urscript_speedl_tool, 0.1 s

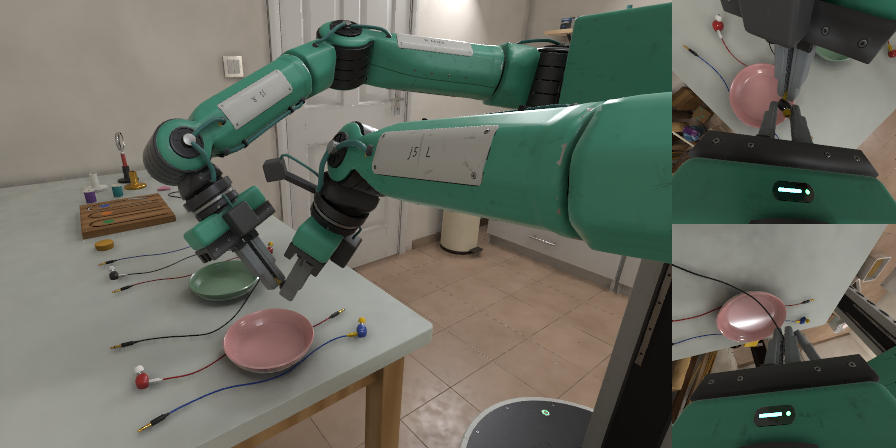R -94 267 467, 54 84 -8, 59 -30 75, 4. L -62 272 456, -46 87 17, 32 -1 95, 20. Camera 358, 0 37 93, 100 1 0

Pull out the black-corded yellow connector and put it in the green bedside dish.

speedl(in_tool([0.018, 0.000, -0.013, 0.08, -0.04, 0.23]), a=5) # right
rq_move(254) # right
speedl(in_tool([0.000, 0.000, 0.000, 0.00, 0.00, 0.00]), a=5) # left
rq_move(254) # left
